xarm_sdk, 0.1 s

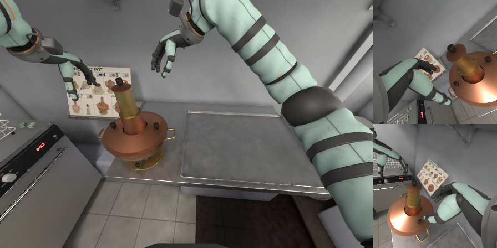R 509 75 1267, -25 42 -87, 84 54 1, 39, tips 12 13 104, 20 65 105, 5 65 106. L 471 287 1231, 0 0 -100, -100 -4 0, 75, tips 13 5 105, 21 -82 105, 5 -83 105. Base. Head 0 37. Camera 130 0 1407, 74 0 -67, 0 -100 0
right.set_servo_cartesian([509.2, 75.3, 1266.6, 179.3, -29.2, 122.8])
right.set_gripper_position(414)
right.move_thumb(12.0, 13.5, 103.9)
right.move_index(20.4, 65.4, 104.9)
right.move_middle(4.9, 65.4, 105.5)
left.set_servo_cartesian([471.1, 287.5, 1230.8, -179.9, 0.0, -87.5])
left.set_gripper_position(787)
left.move_thumb(12.6, 4.7, 104.8)
left.move_index(20.5, -82.5, 105.2)
left.move_middle(5.1, -82.7, 105.0)
base.move(0.0, 0.0, 0.0)
head.move(0.1, 36.7)

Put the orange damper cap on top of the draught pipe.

right.set_servo_cartesian([508.7, 74.9, 1266.1, 179.8, -29.1, 122.7])
right.move_thumb(12.1, 13.3, 103.9)
right.move_index(20.3, 65.3, 104.9)
right.move_middle(4.8, 65.1, 104.8)
left.set_servo_cartesian([471.3, 288.5, 1230.4, -179.9, 0.0, -87.5])
left.set_gripper_position(791)
left.move_thumb(12.7, 4.7, 104.8)
left.move_index(20.5, -82.7, 105.2)
left.move_middle(5.0, -82.9, 105.0)
base.move(-0.1, 0.2, 0.0)
head.move(0.0, 36.8)
